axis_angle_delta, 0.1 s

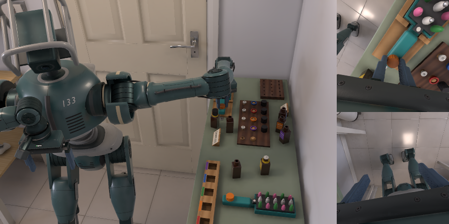R 288 19 242, 0 0 -100, 0 -100 0, 110. L -216 599 48, 0 -1 -100, -18 98 -1, 26. Base. Camera 976 415 952, -79 -4 -61, 1 100 -7

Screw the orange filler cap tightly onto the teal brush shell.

right position: 0.0 0.1 0.0
left position: -0.1 0.2 -0.2; rotation: 0.14 0.04 -0.99 1.1; gripper: 2.0
base: 0.0 0.0 0.0
